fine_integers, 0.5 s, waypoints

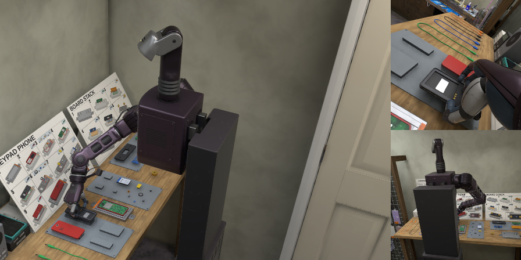R 368 17 884, -24 0 -97, -1 100 0, 26, tips 13 13 91, 13 67 92, 5 36 55, -8 34 49, -18 34 44. Base. Camera -373 1086 2077, 25 -81 -53, -93 -34 9
36765,1658,88418,214,-28984,36,2596,1345,1299,9062,1299,6688,9156,522,3624,5491,-833,3373,4912,-1822,3446,4383,0,0,0

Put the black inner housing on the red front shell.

30456,-5172,89544,85,-28957,13,1122,1324,1625,8993,1338,6149,9045,522,3725,5408,-835,3425,4858,-1794,3438,4412,-5,0,-1
